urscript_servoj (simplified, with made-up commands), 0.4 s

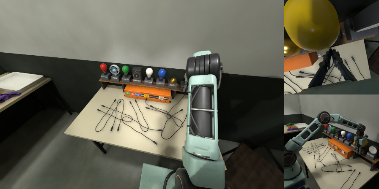R joints -5 50 -27 66 26 60 -23, 691 -104 983, 17 0 -99, -1 -100 0, 11. Torso joints 372. Base. Camera 1 151 1513, 72 14 -68, 19 -98 0
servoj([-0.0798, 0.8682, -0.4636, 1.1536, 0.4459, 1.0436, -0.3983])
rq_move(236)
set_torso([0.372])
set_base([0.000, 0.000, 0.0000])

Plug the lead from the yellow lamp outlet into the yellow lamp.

servoj([-0.0720, 0.8968, -0.4613, 1.0976, 0.4465, 1.0466, -0.3850])
rq_move(255)
